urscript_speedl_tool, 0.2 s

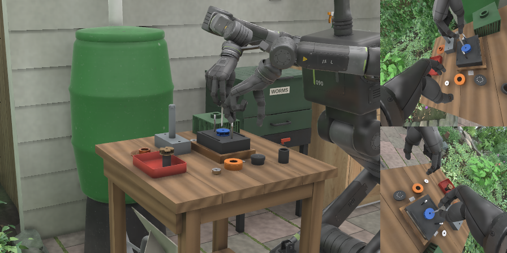R 105 352 1606, 0 100 0, -57 0 -82, 4, tips 14 37 124, 24 54 125, 6 59 124, -10 43 56, -22 41 50. L 157 366 1441, 0 100 0, 87 0 -50, 66, tips 15 -6 125, 24 -87 126, 7 -87 126, -10 -41 66, -21 -39 59. Base. Camera 519, 0 26 97, 100 -1 0

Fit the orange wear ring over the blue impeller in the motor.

speedl(in_tool([0.010, -0.006, 0.011, 0.00, 0.00, 0.00]), a=5) # right
rq_move(255) # right
set_thumb([0.000, 0.000, 0.000]) # right
set_index([0.000, 0.000, 0.000]) # right
set_middle([0.000, 0.000, 0.000]) # right
set_ring([0.000, 0.000, 0.000]) # right
set_little([0.000, 0.000, 0.000]) # right
speedl(in_tool([0.000, 0.000, 0.000, 0.00, 0.00, 0.00]), a=5) # left
rq_move(79) # left
set_thumb([0.000, 0.000, 0.000]) # left
set_index([0.000, 0.000, 0.000]) # left
set_middle([0.000, 0.000, 0.000]) # left
set_ring([0.000, 0.000, 0.000]) # left
set_little([0.000, 0.000, 0.000]) # left
set_base([0.000, 0.000, 0.00])
